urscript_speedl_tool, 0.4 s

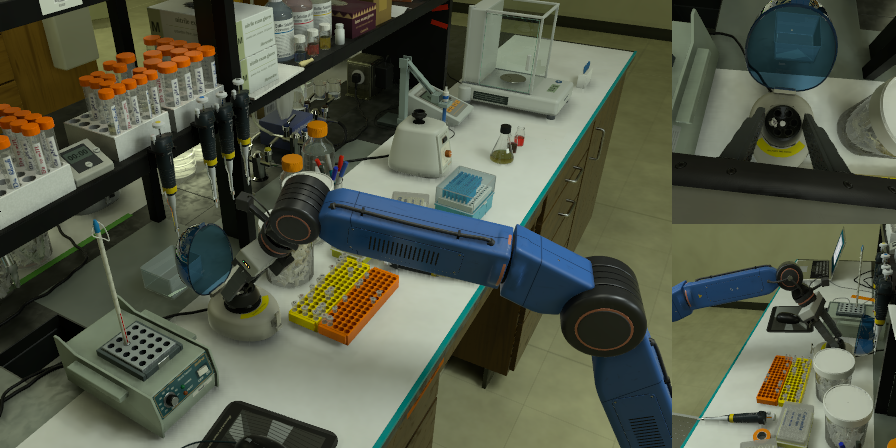R -193 768 971, -47 82 33, 58 1 81, 57. Camera 1772, -1 55 84, 100 1 0

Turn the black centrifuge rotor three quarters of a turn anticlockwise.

speedl(in_tool([-0.001, -0.002, 0.000, 0.66, -0.01, -0.96]), a=5)
rq_move(147)
